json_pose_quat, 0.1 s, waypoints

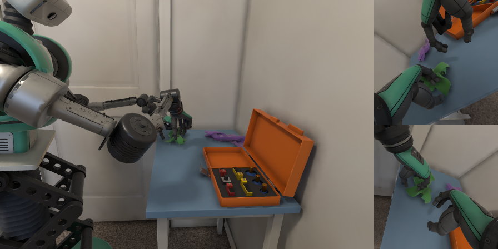R 554 102 836, 0 -1 -100, 74 67 -1, 45, tips 15 17 124, 24 77 125, 7 77 125, -10 41 66, -22 39 60. L 540 225 783, 8 -4 -100, -95 30 -9, 33, tips 15 -22 124, 24 -71 125, 6 -71 126, -10 -40 66, -21 -39 60. Base. Camera 242 -723 1175, 37 87 -31, 92 -38 3
{"right": {"position": [0.554, 0.102, 0.836], "rotation": [0.001, 0.407, 0.913, -0.004], "gripper": 0.045, "thumb": [0.015, 0.017, 0.124], "index": [0.024, 0.077, 0.125], "middle": [0.007, 0.077, 0.125], "ring": [-0.010, 0.041, 0.066], "little": [-0.022, 0.039, 0.060]}, "left": {"position": [0.540, 0.225, 0.783], "rotation": [0.023, -0.588, 0.807, -0.040], "gripper": 0.033, "thumb": [0.015, -0.022, 0.124], "index": [0.024, -0.071, 0.125], "middle": [0.006, -0.071, 0.126], "ring": [-0.010, -0.040, 0.066], "little": [-0.021, -0.039, 0.060]}, "base": [0.000, 0.000, 0.000]}

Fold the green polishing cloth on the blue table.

{"right": {"position": [0.554, 0.103, 0.835], "ring": [-0.010, 0.041, 0.065], "little": [-0.021, 0.039, 0.060]}, "left": {"position": [0.540, 0.224, 0.780], "rotation": [0.024, -0.617, 0.786, -0.039], "thumb": [0.015, -0.023, 0.125], "middle": [0.006, -0.071, 0.125], "ring": [-0.010, -0.041, 0.066]}, "base": [-0.001, 0.000, 0.001]}
